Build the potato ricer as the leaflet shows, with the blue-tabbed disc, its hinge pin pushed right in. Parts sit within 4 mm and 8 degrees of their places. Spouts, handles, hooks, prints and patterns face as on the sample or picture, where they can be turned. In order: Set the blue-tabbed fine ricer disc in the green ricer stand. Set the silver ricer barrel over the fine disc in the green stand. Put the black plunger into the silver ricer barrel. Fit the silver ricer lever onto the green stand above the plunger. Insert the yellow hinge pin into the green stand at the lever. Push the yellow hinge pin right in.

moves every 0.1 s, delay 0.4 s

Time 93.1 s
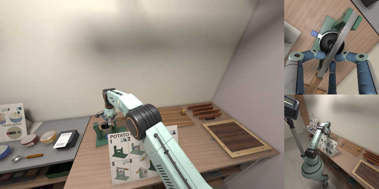C532 R435640377481598500468494595025t500473633i515510631m487510632e501565310

hold
R500484500
R500470500
R500467500
R500474500
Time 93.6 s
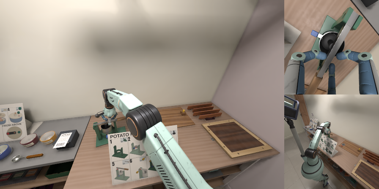C532 R435640377481598500468494595029t500478633i519511632m481512633e501565310

R500484500
R500495500
hold
hold
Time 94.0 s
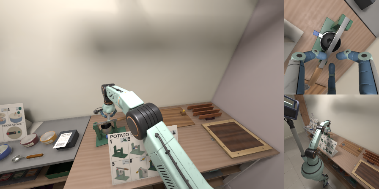C532 R435630377481598500468493595028t500478633i519511633m481512633e501563309

hold
B500498500
B500494500
B500488500
B500483500
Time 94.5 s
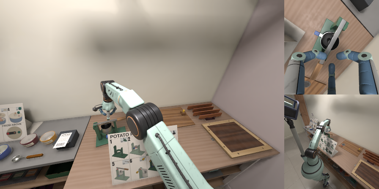C532 R435626377481598500468494595028t500478633i519511633m481512633e501562309

B500478500
B500474500
B500471500
B500469500
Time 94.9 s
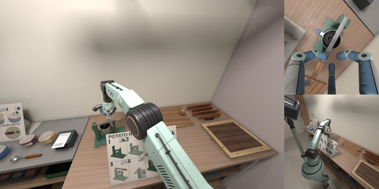C532 R436626377481598500468494595028t500478633i519511633m481512633e501562309

B501467500
B501465500
B500463500
B500463500
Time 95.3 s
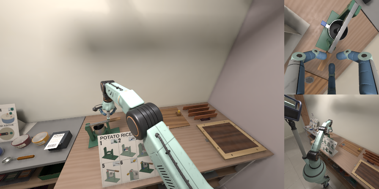C532 R435626377481598500468494595028t500478633i519511633m481512633e500562308

B500463500
B500465500
B500467500
B500470500
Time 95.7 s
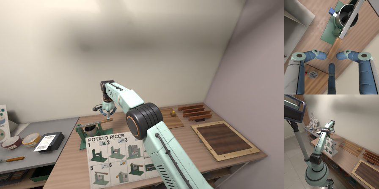C532 R435626377481598500468494595028t500478633i519511633m481512633e499562308

B500472500
B500476500
B500480500
B500485500
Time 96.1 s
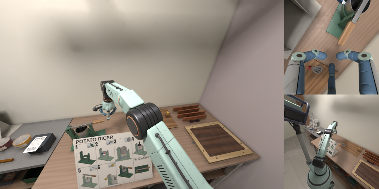C532 R435626377481598500468494595028t500478633i519511633m481512633e499562308

B500489500
hold
hold
hold
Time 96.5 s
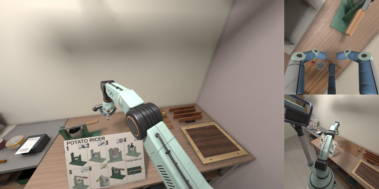C532 R435626377481598500468494595028t500478633i519511633m481512633e500562308

hold
hold
hold
R514500506502501501500t500497500i503502500m497501500
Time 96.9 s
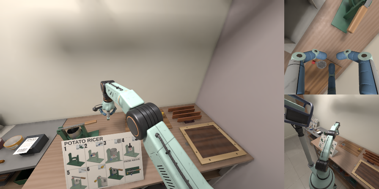C532 R435626377481598500468494595028t500478633i519511633m481512633e501562309

R528501512505502501500
R542501517508504503500
R548502520511504504500
R550502520513504505500
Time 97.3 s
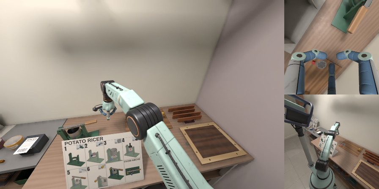C532 R436626377481598501468493595029t500478633i519511633m481512633e501562309

R550503520514505505500
R550504520514505504500
R550505521514505502500
R550506521514505501500
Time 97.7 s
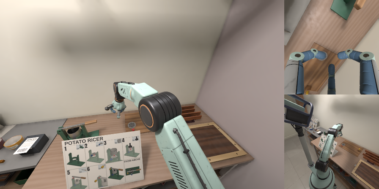C532 R454627386476596515474479594035t500475633i522513633m478513633e512549306

R549506521512505500500
R549507522509506499500
R549508522507506498500
R549509522504506497500
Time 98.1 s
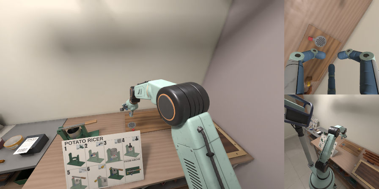C532 R476628396472589536483458589035t500475633i522513633m478513633e525538301

R548509522501505496500
R548510522498505495500
R547511522496506495500
R548513522493505495500
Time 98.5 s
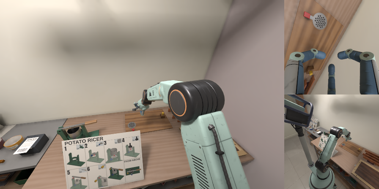C532 R497631406477584549489447584035t500475633i522513633m478513633e533536302

R548514523491505495500
R547516523490505495500
R545519522489505496500
R544523521489504496500
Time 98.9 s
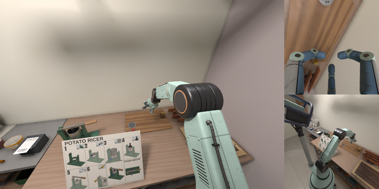C532 R518636416486587547492451587035t500475633i522513633m478513633e539541309

R541527520490504497500
R531533516493504498500
R521535511495503498500
R510526505498502499500
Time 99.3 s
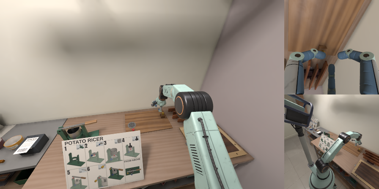C532 R539644425495594533496467594035t500475633i522513633m478513633e546555321

R503516501
R500508500
R499504500
hold
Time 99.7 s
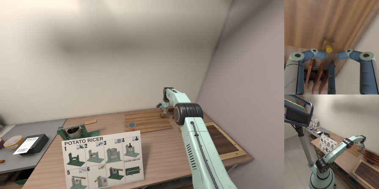C532 R551656431499597523499477597035t500475633i522513633m478513633e551577331

hold
hold
R499510501
R499519501
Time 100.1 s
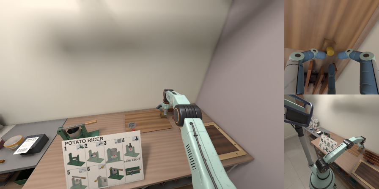C532 R551661431500597523500477597035t500475633i522513633m478513633e551579332

R499520501
R499513501
R500507500
R500504500
hold
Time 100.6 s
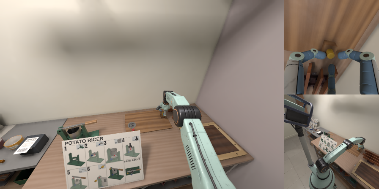C532 R551665431500597523500477597035t500475633i522513633m478513633e551582333

hold
Rt500506500i496497500m505497499
hold
Ri496497500m505497500
